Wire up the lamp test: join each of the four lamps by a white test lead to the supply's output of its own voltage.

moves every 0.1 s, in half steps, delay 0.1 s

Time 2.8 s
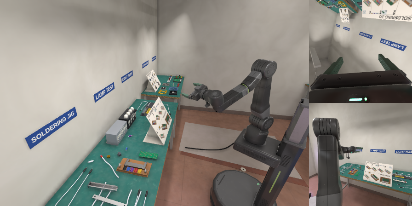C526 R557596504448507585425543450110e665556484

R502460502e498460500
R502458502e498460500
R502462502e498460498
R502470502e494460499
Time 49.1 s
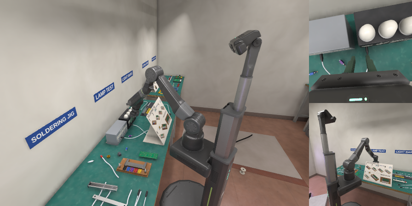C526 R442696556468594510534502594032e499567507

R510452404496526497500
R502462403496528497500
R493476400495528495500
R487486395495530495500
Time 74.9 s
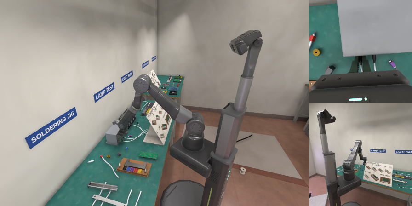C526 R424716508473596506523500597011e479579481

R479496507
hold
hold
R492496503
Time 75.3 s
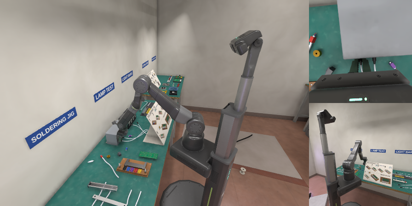C526 R423716508473596506523500597011e479579481

R498496502
R500496500502500504500
R504496500
hold
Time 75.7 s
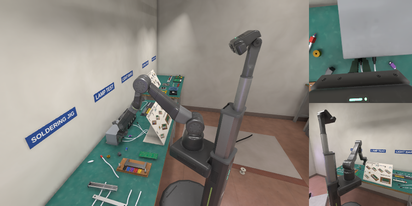C526 R423716508472596507523499597011e479579481

R506496499
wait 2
R504496500
R502496500
hold
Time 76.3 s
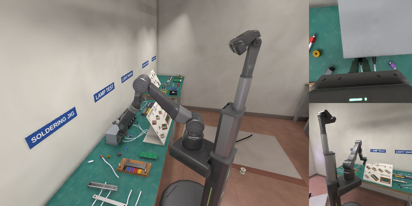C526 R423716508471596507523499597011e479579481

R502498500500500500515
hold
hold
hold
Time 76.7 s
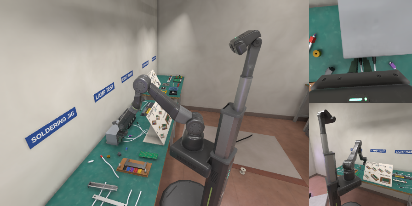C526 R423716508472596507523499597026e479579481

R502496500
R506482499
R508466501
R513454504
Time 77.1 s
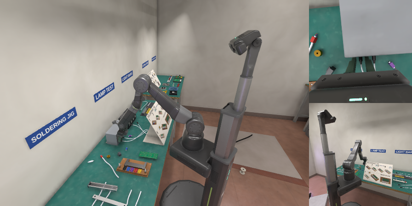C526 R423713508472596507523499597026e480578480

R516452512500504500503
R523466535500508500500
R528482561500514502500
R533496583500518502500
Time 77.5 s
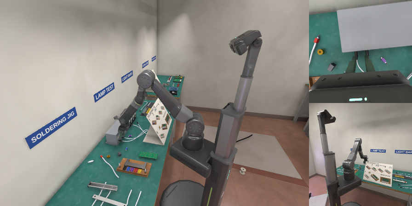C526 R427705514472596509527499596029e485571482

R536504596500520500500
R539506602500520500500
R541506602502520502500
R539504600502520502500
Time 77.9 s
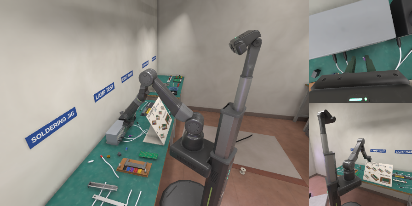C526 R434706534473595512541500591029e488572493

R539504600502522502500
R539506602502522502500
R539508600502520502500
R537506600502520504500
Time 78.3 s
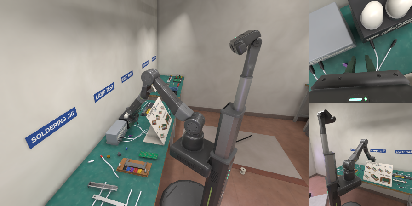C526 R443708559474595518556499583029e492575509

R539504598502520504500
R536504590502520502500
R530504581502518502500
R524504561502512502500
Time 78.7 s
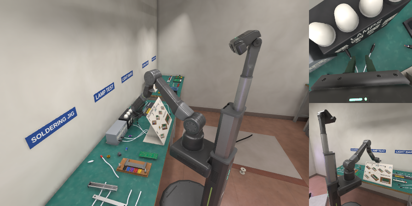C526 R450709576475594522566500575029e495578517

R518502544500508502500
R512498529500506502500
R508500517
R505500509502502500500
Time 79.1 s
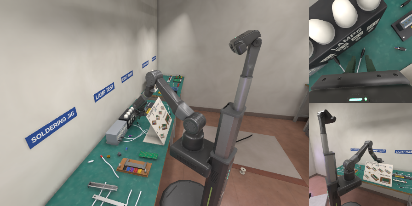C526 R453710585475594524571501571029e497581523

hold
R502498500
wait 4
R500500498
hold
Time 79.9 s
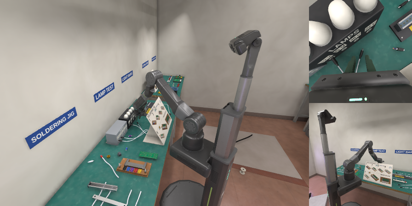C526 R453710586476594525571500570029e498581524

hold
hold
R500512502500508500500
R499528506498518500500
R497540508498522500500
